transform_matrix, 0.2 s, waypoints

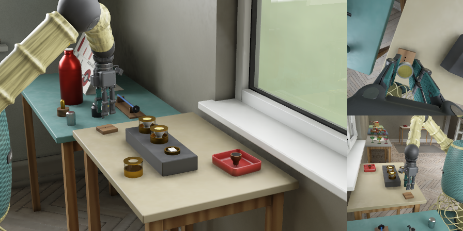R 484 348 88, 0 0 -100, 45 -89 1, 31. Camera 579 -1669 746, 7 94 -32, 100 -8 -1
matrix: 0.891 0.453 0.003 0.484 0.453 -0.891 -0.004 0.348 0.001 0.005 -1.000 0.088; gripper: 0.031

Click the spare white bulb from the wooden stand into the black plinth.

matrix: 0.855 0.519 0.004 0.485 0.519 -0.855 -0.003 0.345 0.002 0.005 -1.000 0.122; gripper: 0.021
